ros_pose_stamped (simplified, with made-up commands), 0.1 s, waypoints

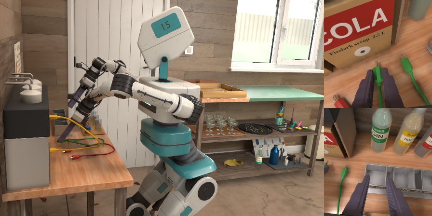R 445 -312 161, 56 -7 -83, -13 -99 0, 34. L 519 -136 36, 52 -22 -82, -37 -93 1, 17. Base. Camera 734 1327 551, -44 -87 -23, -90 44 6
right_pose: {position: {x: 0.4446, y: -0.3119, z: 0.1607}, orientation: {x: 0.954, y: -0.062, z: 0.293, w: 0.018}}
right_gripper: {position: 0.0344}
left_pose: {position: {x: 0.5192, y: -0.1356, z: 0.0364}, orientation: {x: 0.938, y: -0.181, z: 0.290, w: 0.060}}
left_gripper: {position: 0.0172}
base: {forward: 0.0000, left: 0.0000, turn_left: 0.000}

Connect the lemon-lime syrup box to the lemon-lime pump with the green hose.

right_pose: {position: {x: 0.4647, y: -0.2658, z: 0.1247}, orientation: {x: 0.949, y: -0.106, z: 0.295, w: 0.031}}
left_pose: {position: {x: 0.5191, y: -0.0957, z: 0.0708}, orientation: {x: 0.944, y: -0.134, z: 0.291, w: 0.073}}
left_gripper: {position: 0.0004}
base: {forward: 0.0006, left: 0.0000, turn_left: 0.000}
